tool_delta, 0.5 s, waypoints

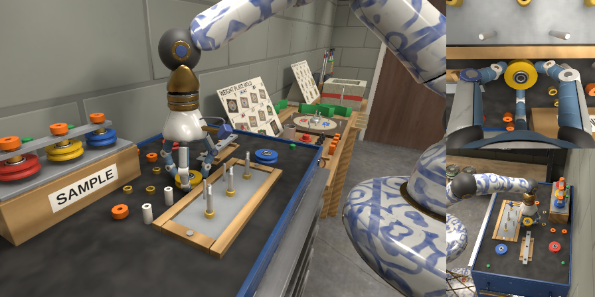R -70 278 476, 2 100 -2, -86 1 -50, 53, tips 0 -34 147, 30 17 147, -31 18 147. Base. Camera 295, 0 41 91, 100 -1 0

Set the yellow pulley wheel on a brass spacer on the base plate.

R502499470500500500484t500509497i490494496m512493496 B500500500
